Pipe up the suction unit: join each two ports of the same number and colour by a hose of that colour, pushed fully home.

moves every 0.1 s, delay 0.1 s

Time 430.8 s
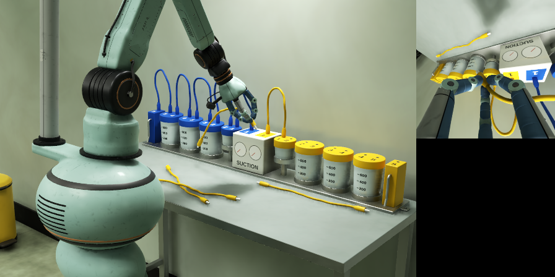C515 R534611715554584508504488599008t500486644i510505645m490505645e466491666

hold
R500500500
hold
hold
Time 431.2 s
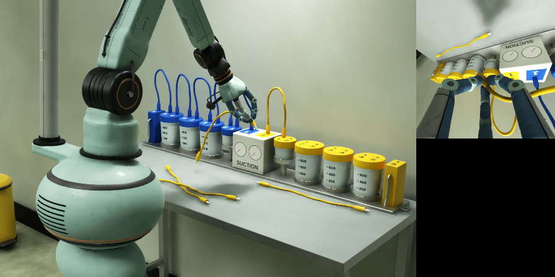C515 R534611715554584508504488599008t500486644i510505645m490505645e466491666

hold
B500497500
B500490499
B500482499
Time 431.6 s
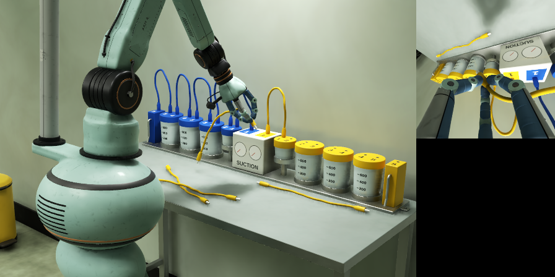C515 R535611714554584507504488599008t500486644i510505645m490505645e467491665

B499475499
B499471499
B500469498
B500470498
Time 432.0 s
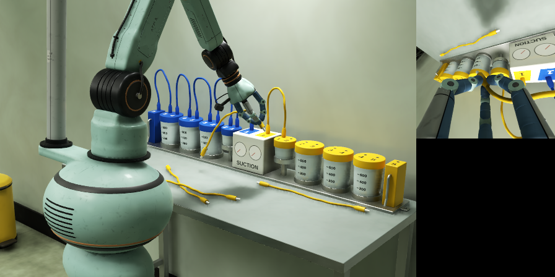C515 R543611706554584507505488599008t500486644i510505645m490505645e476491657

B499473498
B499479499
B500486499
hold
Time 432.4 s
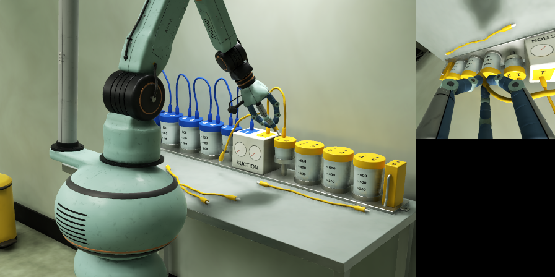C515 R552611698554584507505488599008t500486644i510505645m490505645e484491650

hold
hold
hold
hold
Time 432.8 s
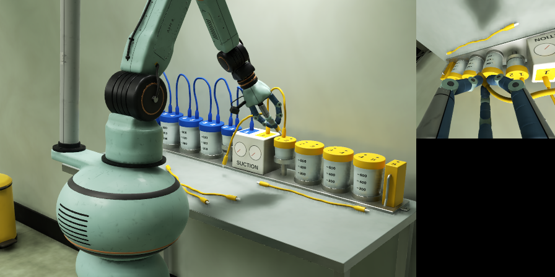C515 R552611698554584507505488599008t500486644i510505645m490505645e484491650

hold
hold
hold
hold
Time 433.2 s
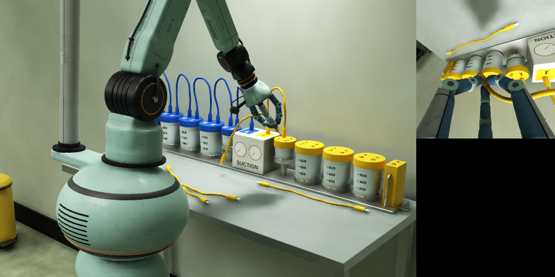C515 R552611698554584507505488599008t500486644i510505645m490505645e484491650

hold
hold
R504500502501496503500
R509501504503493507500
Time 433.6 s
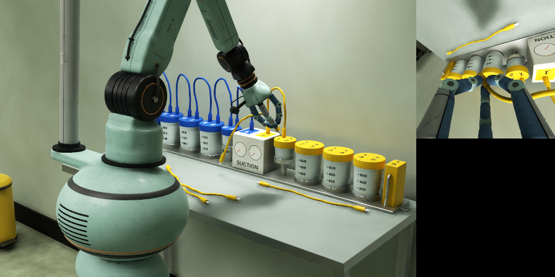C515 R552611698553584508504488599008t500486644i510505645m490505645e484491650

R512501506504491508500
R513501506504490508500
R513501506504490508500
R513501506504490508500
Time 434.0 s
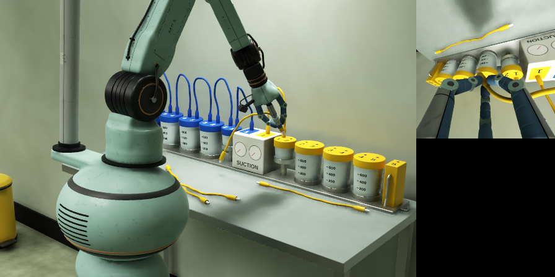C515 R557611701541589519493483598008t500486644i510505645m490505645e489492648

R513501506504491508500
R514501507505490509500
R515502508505488510500
R516501510506486511500
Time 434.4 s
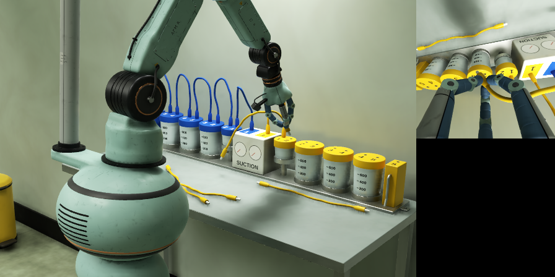C515 R563612704526592529481475595008t500486644i510505645m490505645e497496647

R516501510506486511500
R517502510505486510500
R517503510505486510500
R517503511504486510500
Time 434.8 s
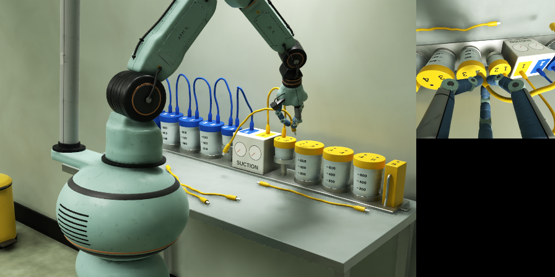C515 R570613709504592540467464587008t500486644i510505645m490505645e509505648

R517504511503485509500
R516505511503484508500
R516505512502484507500
R516505512501484506500
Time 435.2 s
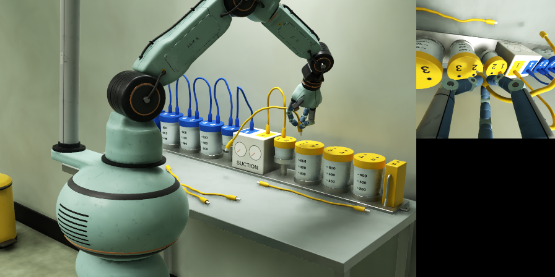C515 R576614713482589542453455576008t500486644i510505645m490505645e521519652

R515506513501484506500
R513505511501486505500
R510504508501490504500
R506502504501495502500
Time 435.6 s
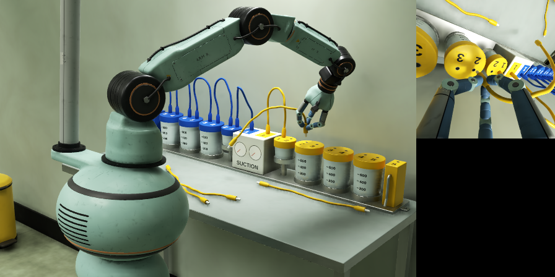C515 R582616718466587537441450564008t500486644i510505645m490505645e530538656

R502501502501498501500
hold
hold
hold
